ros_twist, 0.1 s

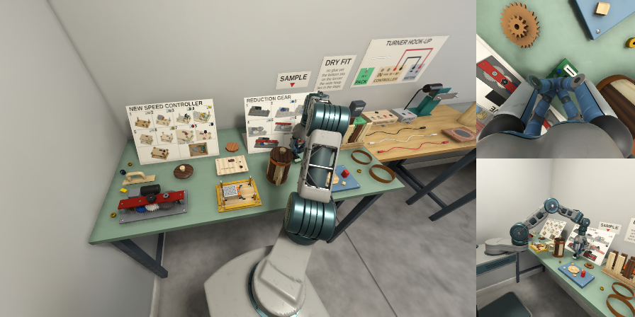R 536 -411 67, 0 0 -100, 4 100 0, 0, tips 0 -6 157, 10 0 157, 0 13 158, -8 0 157. Base. Camera 15 133 698, 65 -26 -71, -37 -93 0

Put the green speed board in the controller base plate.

twist: {linear: {x: 0.089, y: 0.111, z: 0.086}, angular: {x: 0.00, y: 0.00, z: 0.00}}
gripper: {position: 0.000}
thumb: {thumb_x: 0.000, thumb_y: 0.000, thumb_z: 0.000}
index: {index_x: 0.000, index_y: 0.000, index_z: 0.000}
middle: {middle_x: 0.000, middle_y: -0.009, middle_z: -0.005}
ring: {ring_x: 0.000, ring_y: 0.000, ring_z: 0.000}
cmd_vel: {linear: {x: 0.000, y: 0.000}, angular: {z: 0.00}}
